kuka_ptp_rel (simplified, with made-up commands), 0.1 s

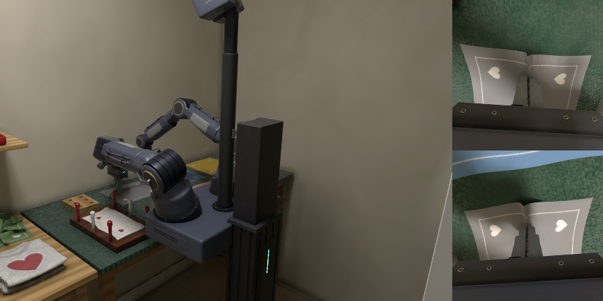R joints -7 70 -12 58 -11 53 -76, 627 -167 32, 0 0 -100, -100 8 0, 2. L joints -3 91 50 38 -74 78 -55, 638 -8 32, 0 0 -100, 100 -7 0, 2. Torso joints 573. Base. Camera -712 883 680, 59 -76 -27, -78 -62 4

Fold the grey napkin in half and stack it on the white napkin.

R: PTP_REL {A1 -0.41, A2 -1.30, A3 0.04, A4 0.56, A5 -0.06, A6 0.81, A7 0.08}
R: GRIP(3.5)
L: PTP_REL {A1 -0.41, A2 -1.12, A3 0.08, A4 0.24, A5 0.61, A6 0.94, A7 0.11}
L: GRIP(0.7)
